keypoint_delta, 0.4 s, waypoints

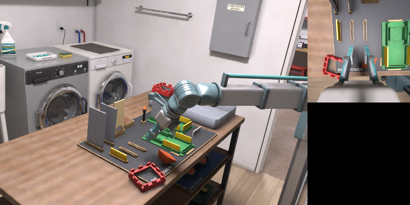R 42 499 943, -41 86 30, 58 0 81, 24. Base. Camera 609, 4 36 93, 100 -10 0

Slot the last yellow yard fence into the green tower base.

R404539468496499498502499505 B500500500
